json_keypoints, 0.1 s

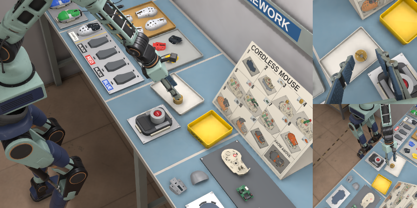R 534 -305 100, 45 -18 -87, -35 -94 1, 56. Camera -140 -1243 1334, 35 56 -75, 85 -53 0
{"arm": {"points": [480.4, -282.8, 205.2, 547.7, -269.0, 99.7, 521.0, -340.2, 100.8]}}

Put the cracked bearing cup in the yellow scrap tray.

{"arm": {"points": [488.8, -274.2, 187.9, 565.4, -261.5, 88.9, 540.6, -333.4, 89.6]}}
